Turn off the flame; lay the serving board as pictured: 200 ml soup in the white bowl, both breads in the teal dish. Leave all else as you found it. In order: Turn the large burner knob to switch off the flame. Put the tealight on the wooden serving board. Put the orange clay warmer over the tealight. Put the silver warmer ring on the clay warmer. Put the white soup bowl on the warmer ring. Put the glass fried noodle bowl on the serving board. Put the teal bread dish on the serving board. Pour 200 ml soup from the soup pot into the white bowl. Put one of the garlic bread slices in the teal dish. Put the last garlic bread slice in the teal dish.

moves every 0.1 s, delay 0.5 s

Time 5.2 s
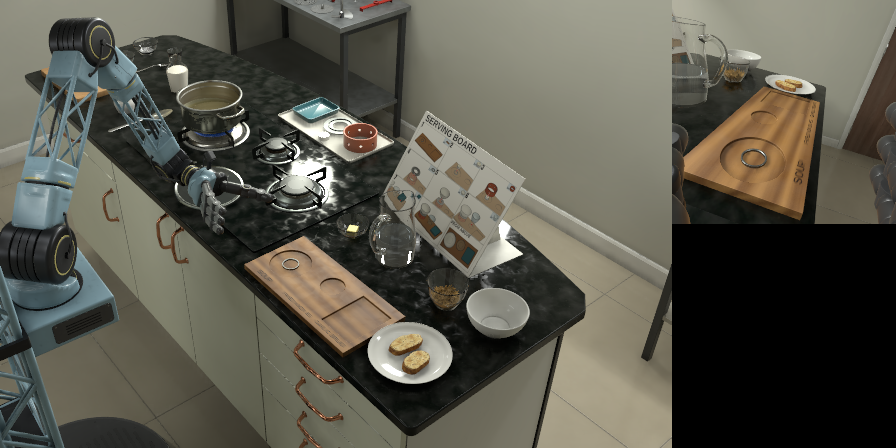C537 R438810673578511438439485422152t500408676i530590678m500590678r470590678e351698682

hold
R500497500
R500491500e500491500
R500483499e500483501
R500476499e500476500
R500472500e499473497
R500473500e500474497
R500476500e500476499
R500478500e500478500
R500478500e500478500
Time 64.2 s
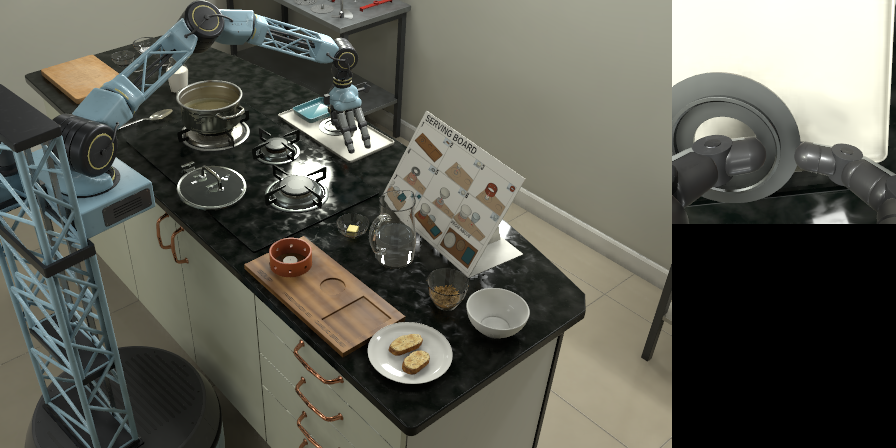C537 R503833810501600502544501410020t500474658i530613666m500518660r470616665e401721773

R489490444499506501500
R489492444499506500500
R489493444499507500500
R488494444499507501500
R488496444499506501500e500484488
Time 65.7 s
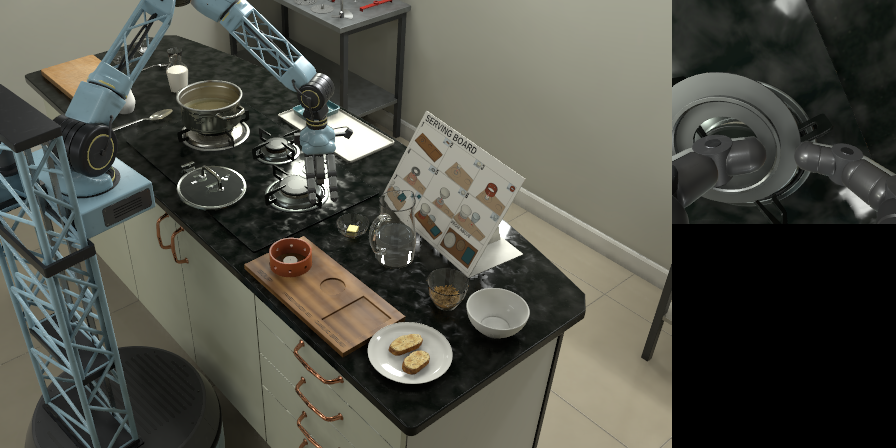C537 R485823728500600501513501401020t500474658i530613666m500518660r470616665e396685754

R487502444499506501500
R488503444499506501500
R488503444499507500500
R487503444500507500500e520498475
R487503444500506500500
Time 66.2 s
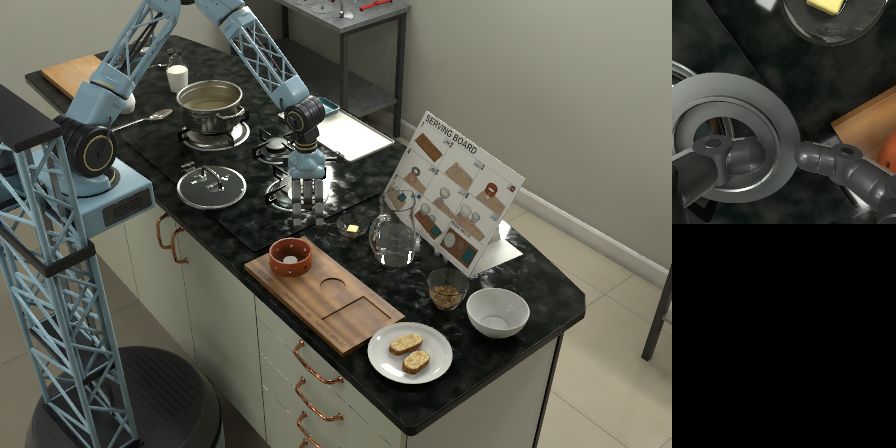C537 R478825697500600501501501400020t500474658i530613666m500518660r470616665e404680743

R487503444499506500500
R488503444499506500500
R489502452500506500500
R491502463500504500500e515504481
R495501478e509504492
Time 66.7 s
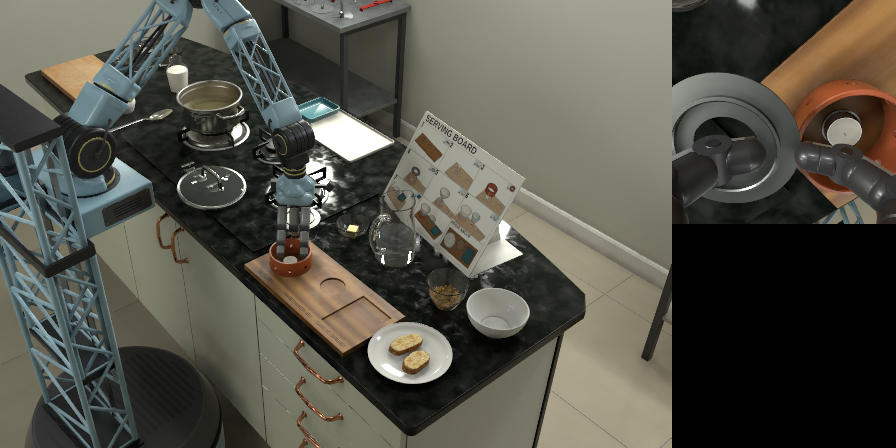C537 R472827668500600501490501401020t500474658i530613666m500518660r470616665e415678729

R497500492499501501500e504503498
hold
hold
R501504500
R502509500501500499500
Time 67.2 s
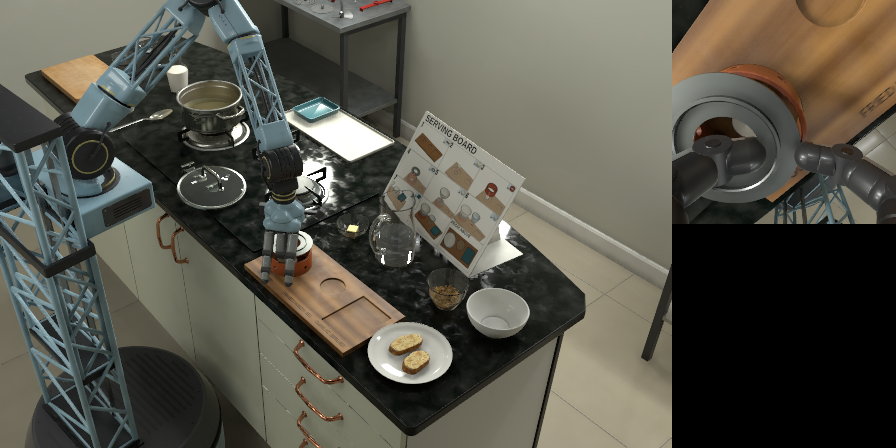C537 R467828647500600501482501402020t500474658i530613666m500518660r470616665e423679717

R501511500
R500510500501500500500
hold
R500502500
hold
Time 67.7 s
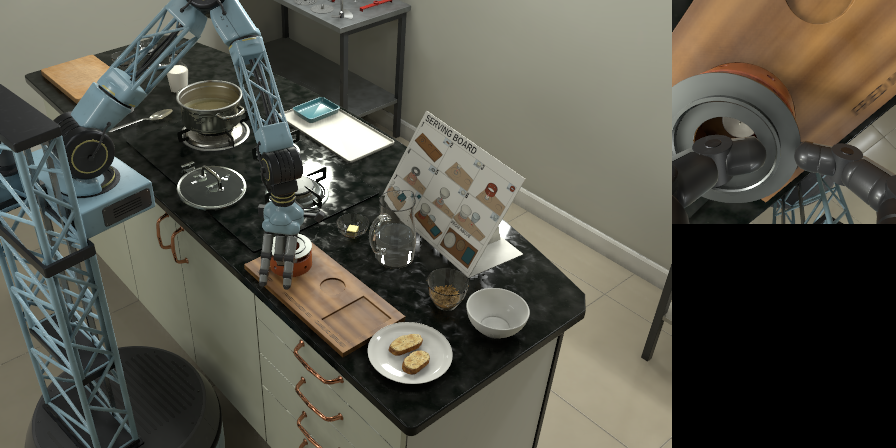C537 R467829647500600500481500402020t500474658i530613666m500518660r470616665e424679717

hold
Rt500502499m500498499r500501499
Rt500499500m500499500r500501500
Rm500501500
Rr500501499
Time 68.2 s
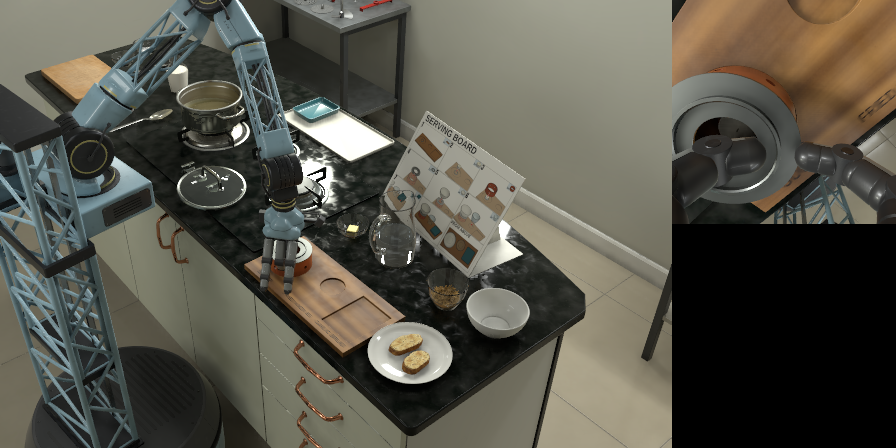C537 R467832647500600502481502402020t500475658i530613666m500518660r470616665e426681716

Rt500498500m500502500
Rt500498500m500502500r500499501
Rt500494501i500501500m500506501r500500501
Rt500490501i500506496m500513501r500504497
Rt500490501i500508494m500513500r500506495
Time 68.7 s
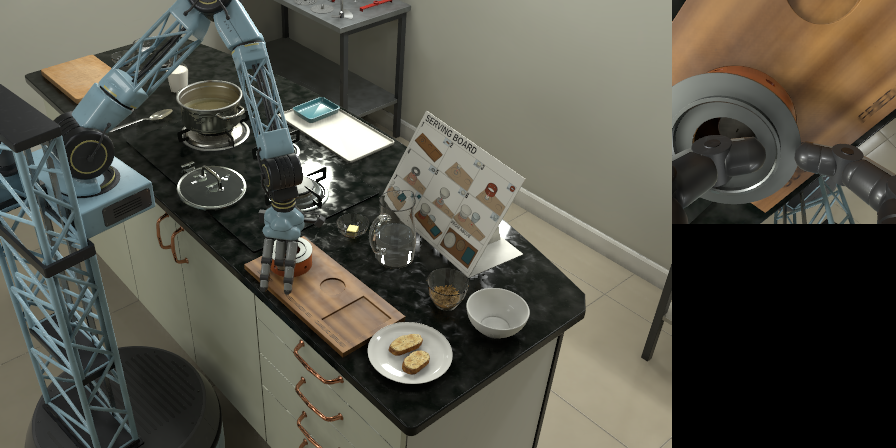C537 R467832647500600502481502402021t500474658i530613666m500519660r470615665e426681715

Rt500496500i500508493m500507500r500506495
Rt500500499i500506495r500505495
Rt500502499i500504497r500504496
Ri500503498
Rr500505496
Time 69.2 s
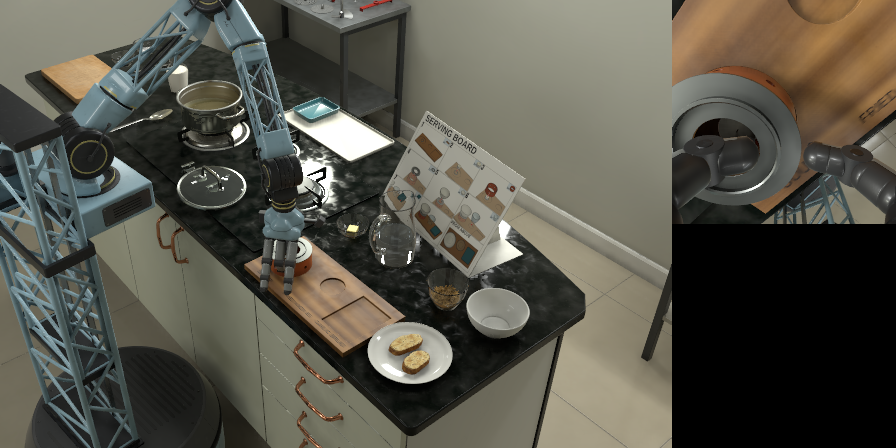C537 R467833647500600502481502402041t500466659i530617663m500530660r470619662e427681715

hold
hold
R501488499
R505477497500500499500
R520476489499500497500e495495499
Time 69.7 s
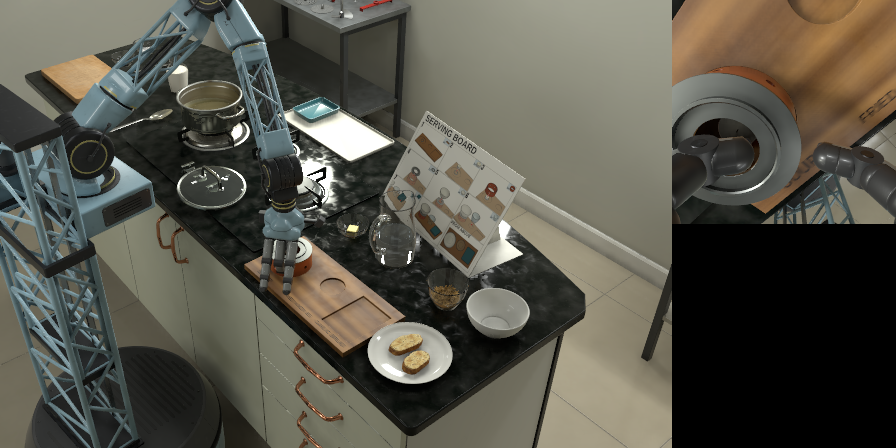C537 R467833647500600502481502402043t500466657i530625657m500532660r470620661e427681715

R536484480499501496500e508506494
R548490474499501495500e517512488
R550492473499501495500
R548491473499501494500
R549492474499501494500
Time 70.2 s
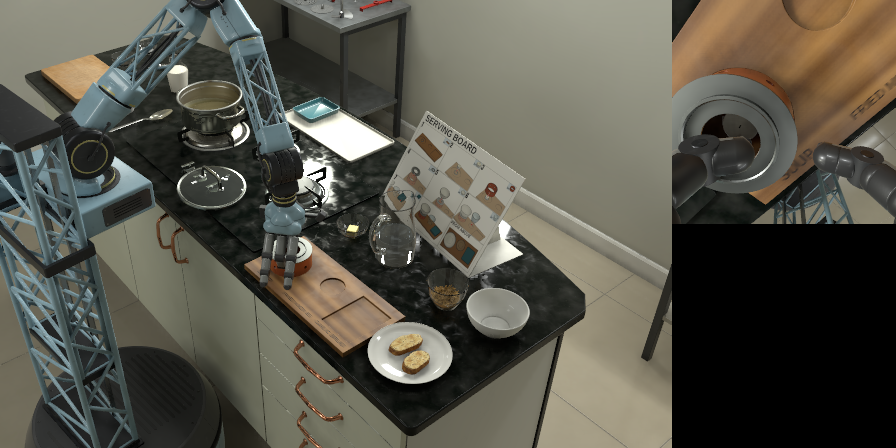C537 R468827646501600502481502402043t500466657i530625657m500532660r470625657e424678715

R550492474499501493500
R549493474498501493500e518516484
R550492475498501493500e518517485
R551492477498501493500e518517484
R552492478499501493500e516516483
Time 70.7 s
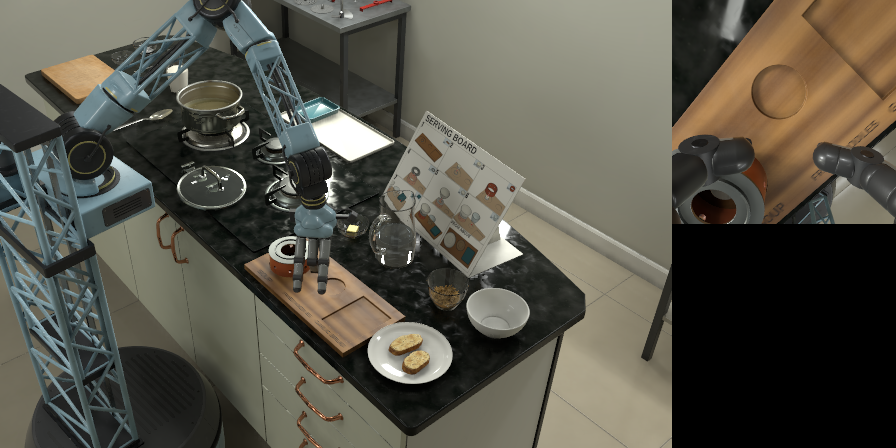C537 R495821632510600499480501402043t500466657i530625657m500532660r470625657e433685708

R552492480499501493500
R553492482498501493500
R553492483498501493500
R553493485498501493500
R554492487499501493500e516524484
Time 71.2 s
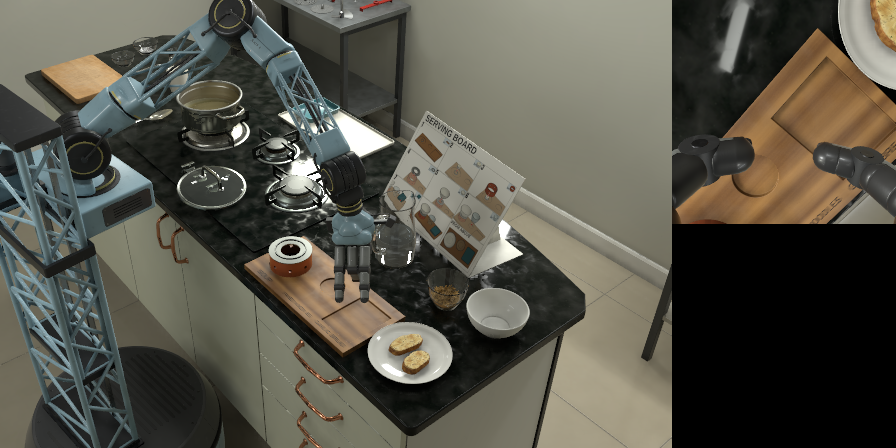C537 R518817620519598497478501402043t500466657i530625657m500532660r470625657e441692701

R555492488498501493500
R555492488498501492500
R555492490499501492500
R555492489499502492500
R555492490498501493500
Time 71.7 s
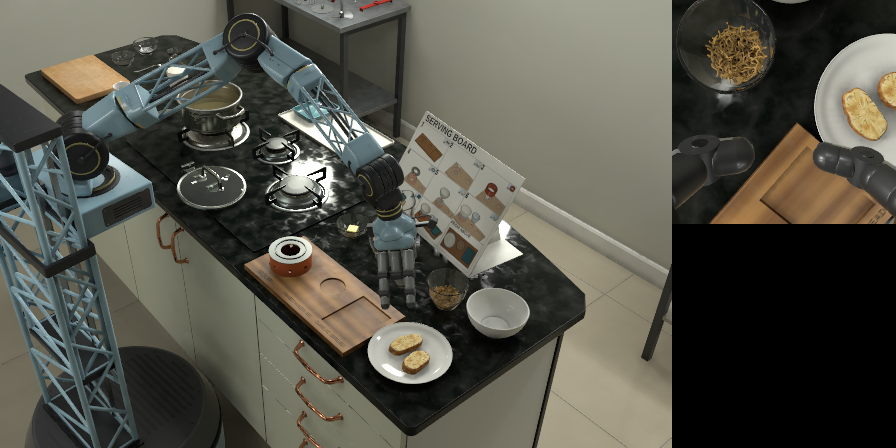C537 R546813611528596494477500403043t500466657i530625657m500532660r470625657e449702692

R553493490498501493500e513535472
R544493492499501493500e511531475
R533496494e506524478
R519497497500500496500
R507499498
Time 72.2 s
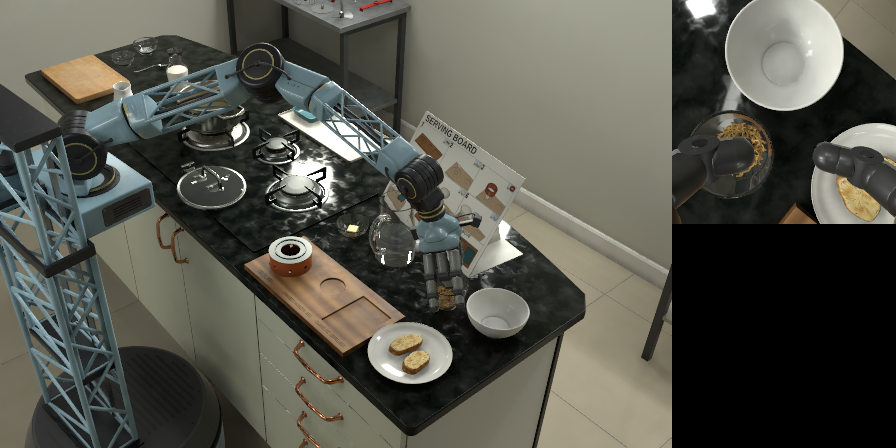C537 R574809605537592490474500403042t500466657i530625657m500532660r470625657e458716681

hold
hold
hold
Rt500500501
Rt500489507i500499500m500511506r500499501
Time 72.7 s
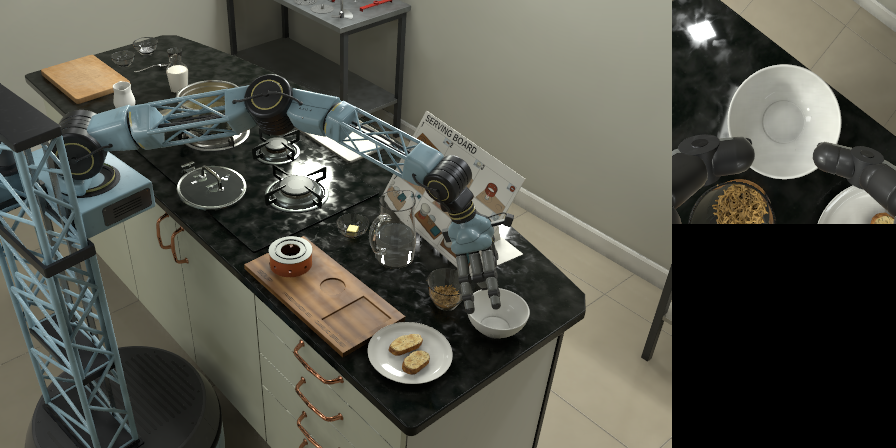C537 R591807602543590488474500404042t500466657i530625657m500532660r470625657e462731668

Rt500463512i500497501m500539513r500497502
Rt500436506i500496502m500568507r500495503
Rt500428493i500496502m500572493r500499500
Rr500497500
Rt500472488r500498500
Rt500489493m500507495r500498501
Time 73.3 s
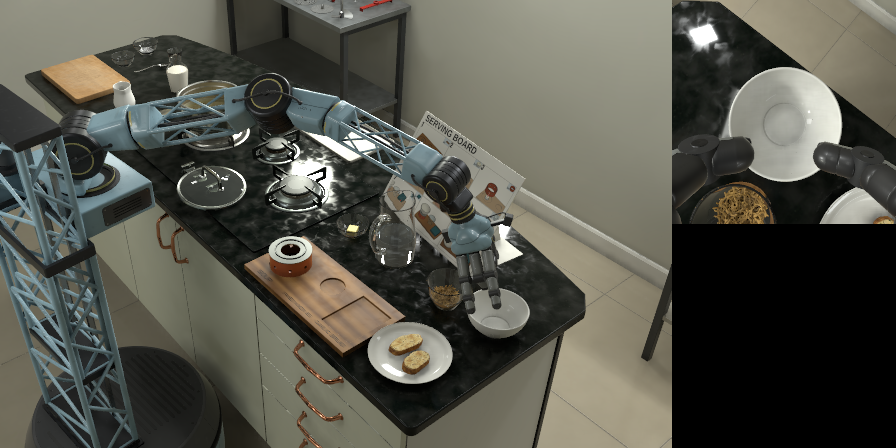C537 R591807602544589488474500404046t500464659i530624657m500534662r470625657e462730669

Rt500493496m500503498
Rt500499500i500498500m500499500r500498501
R500503500t500504505i500494503m500494503r500493504
R501507499t500509508i500491505m500490506r500490506
R501509499t500511510i500490507m500489508r500489508
